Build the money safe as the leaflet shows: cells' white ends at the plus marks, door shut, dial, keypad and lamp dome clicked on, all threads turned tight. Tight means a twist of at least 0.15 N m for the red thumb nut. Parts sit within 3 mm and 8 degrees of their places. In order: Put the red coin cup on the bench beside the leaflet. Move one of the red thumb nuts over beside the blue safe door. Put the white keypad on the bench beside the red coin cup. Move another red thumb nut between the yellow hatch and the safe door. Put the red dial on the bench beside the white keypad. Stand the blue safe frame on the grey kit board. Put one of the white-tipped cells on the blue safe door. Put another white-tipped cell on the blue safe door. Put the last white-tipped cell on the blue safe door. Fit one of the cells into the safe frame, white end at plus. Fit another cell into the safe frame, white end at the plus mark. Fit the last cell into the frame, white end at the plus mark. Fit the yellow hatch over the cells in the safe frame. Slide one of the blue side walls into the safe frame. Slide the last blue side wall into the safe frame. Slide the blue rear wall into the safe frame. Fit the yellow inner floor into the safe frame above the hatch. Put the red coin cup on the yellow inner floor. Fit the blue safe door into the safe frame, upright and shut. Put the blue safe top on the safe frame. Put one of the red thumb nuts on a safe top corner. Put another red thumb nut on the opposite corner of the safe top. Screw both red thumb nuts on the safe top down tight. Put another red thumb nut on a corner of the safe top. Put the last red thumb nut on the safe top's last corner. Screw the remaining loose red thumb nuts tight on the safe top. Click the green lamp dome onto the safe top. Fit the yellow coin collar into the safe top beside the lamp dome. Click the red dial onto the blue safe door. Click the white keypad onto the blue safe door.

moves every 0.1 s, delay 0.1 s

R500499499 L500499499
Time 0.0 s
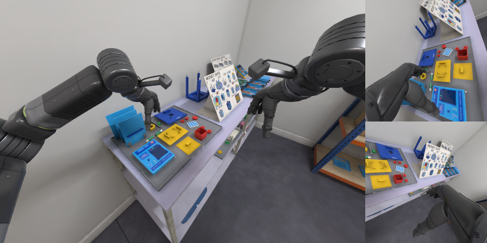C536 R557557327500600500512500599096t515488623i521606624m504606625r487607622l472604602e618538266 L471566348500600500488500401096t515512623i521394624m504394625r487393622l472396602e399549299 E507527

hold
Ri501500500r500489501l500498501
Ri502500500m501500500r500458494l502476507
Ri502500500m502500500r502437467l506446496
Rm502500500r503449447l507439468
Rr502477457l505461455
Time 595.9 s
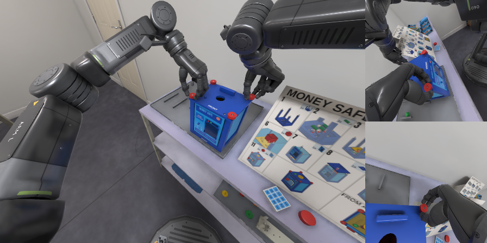C546 R558563339501600500595499532021t514528624i524564625m506564625r490542557l478542551e585504272 L507563344502600499414502551021t516472624i524437625m506435626r490458557l478458551e429540316 E512538

Lt500502500
Ri500501500m500502500r500499504l501498502 Lt500501500i500498500r500500502l500501501
R500499499500485500500i500501500l501498503 L500499499500488501500r500500504l501502505
R500498499499465500500t501499500l500498506e527501484 L500498499500472501500r500501503l500501503
R500498498499450501500m500501500r500500505 L499498498500460500500r501503504l501502505
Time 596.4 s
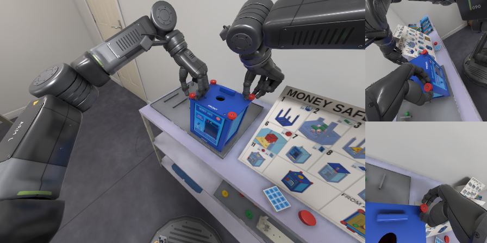C546 R557563339502600499593499537024t514527624i524566625m506566625r490540560l479540553e586504271 L507564344501600499412501547026t516474624i524433625m506433626r490458559l478459553e428539316 E512538

R500498497499445501500 L500498497500456500500r500502504l500501504
R501498498500444501500r500500504l501500502e546518475 L500498498500455500500r500501503
R501499499500445501500l501500502 L501499499499455500500r500500502l500500502
R501499499500444501500 L500499500499455500500r500500502e486476488
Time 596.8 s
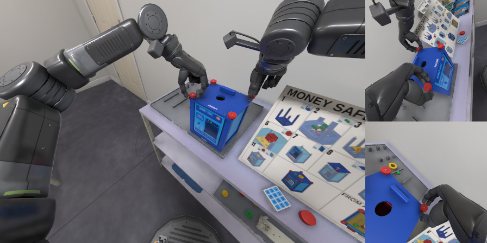C546 R557562339502600498547501588026t515526624i524567625m506567625r490540564l478539558e602507262 L507563344500600500400500492026t515474624i524433625m506433626r490461564l478461558e416536312 E512538

R500499499500445501500r500500501l500500501 L500499499500456500500l501500501
R500499500500445501500 L500499499500456500500r500499501
R500500500499447501500e517539505 L500500498500457500500
R501500500500459501500 L500500500500467499500
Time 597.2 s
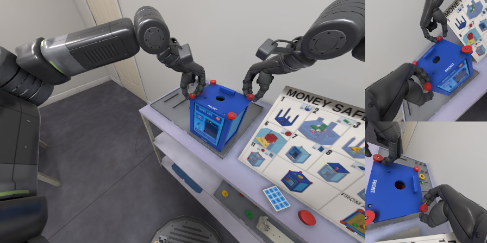C546 R557563339502600499475502597026t515526624i524567625m506567625r490540566l479539560e615519257 L507564344501600499422500438026t515474624i524433625m506433626r490461566l479461559e413527308 E512538

R501500500500478501500 L500499500500482499500
hold
hold
R498499498
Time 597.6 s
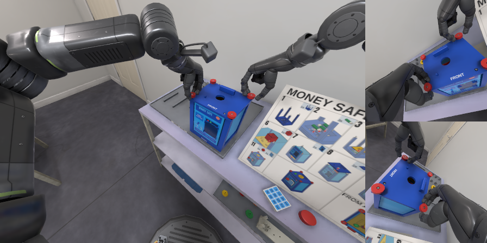C546 R557562339502600499441502581026t515526624i524567625m506567625r490540566l479539560e617526258 L507563344502600499444500417026t515474624i524433625m506433626r490460566l479461559e415522307 E512538

hold
hold
R500500499
hold
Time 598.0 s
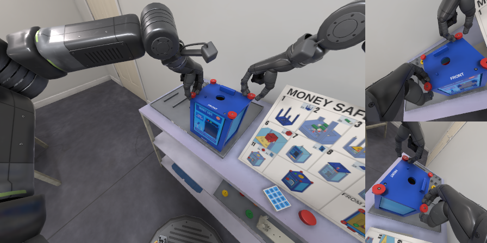C546 R557562339502600499442502581026t515526624i524567625m506567625r490540566l479539560e617526259 L507563344502600499444500417026t515474624i524433625m506433626r490460566l479461559e415522307 E512538

L499498498
hold
hold
hold
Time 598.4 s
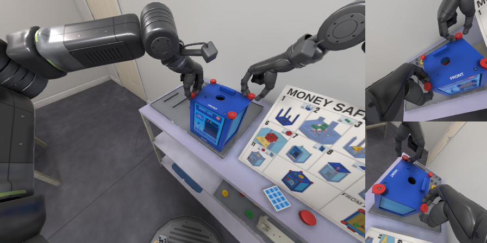C546 R557563339502600499442502581026t515526624i524567625m506567625r490540566l479539560e617527259 L507563344502600499444500417026t515474624i524433625m506433626r490460566l479461559e415522307 E512538

R499499500 L499499500500500501500
R499499501t500502500i500497500m500498500 L499499501t500497500i500502500m500503500
R499499501500500501500t500504500i500495500m500496500 Lt500495500i500504500m500505500
Ri500495500 L500499500500501500500i500504500m500506500
Rt500501500i499495500m500496500 Lt499496500i500504500m500506500
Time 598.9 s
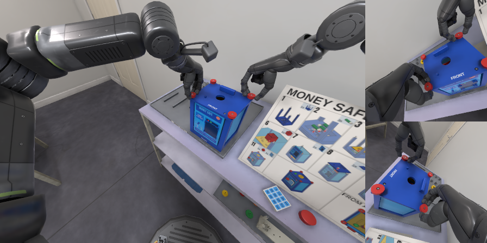C546 R557563339501600499442502581022t515528624i524564625m506565625r490540566l479539560e617527259 L507563344501600499444500417022t516472624i524435625m506435626r490460566l479461559e415522307 E512538

Rt500499500m500496500 Lt499501500i500504500m500500499
R499499499i499500500m500496500 Li500505500
Rt501507498i499496498m500498499 L499499498t500491498i499502499m500506498
Rt502520495i499490497m500494497r500500497l500501498 L499499498t502478493i498507497m499512496r500499498l500500498
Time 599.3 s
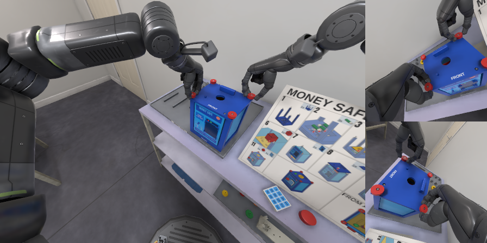C546 R557563339501600499442501581020t515527624i524562626m506562625r490540566l479539560e617527259 L507563344501600499443500418020t515472625i524438626m507437625r490460566l479461559e415522307 E512538

Rt503526492i498487496m500491496l501500497 Lt503473491i498510496m499514495r500500497
Rt502524492m500491496r500500497l501500497 Lt502475491r500500497l501500497
R499499499500501500500i498487495m499490495r500500497l501501497 Li499511496r500500497
Ri498486495l501500498 Lt502477491r500500497l501499498
